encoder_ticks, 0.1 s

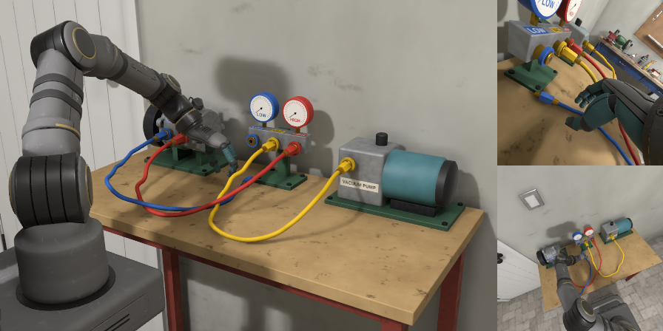R joints -45 44 -33 84 -23 66 128, 539 44 55, 21 -11 -97, -10 -99 9, 30, tips 13 18 105, 18 60 105, 4 60 105. Torso joints 486. Base. Camera -439 -690 513, 77 53 -35, 56 -83 -2
1540,2551,1668,3003,1791,2803,3510,30,13,18,105,18,60,105,4,60,105,486,0,0,2048

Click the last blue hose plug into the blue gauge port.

1599,2624,1682,2886,1813,2821,3473,30,13,18,105,18,60,106,4,60,105,486,0,0,2048
